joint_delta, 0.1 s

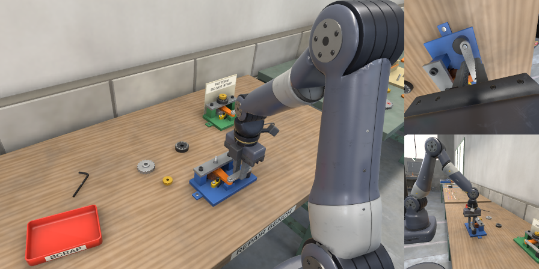R joints 18 29 103 0 48 -110, 422 -117 54, 0 0 -100, -100 -3 0, 17. Torso joints 484. Base. Camera 14 365 641, 63 -51 -59, -60 -80 5

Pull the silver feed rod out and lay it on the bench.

R500495499500507501483 B500500500
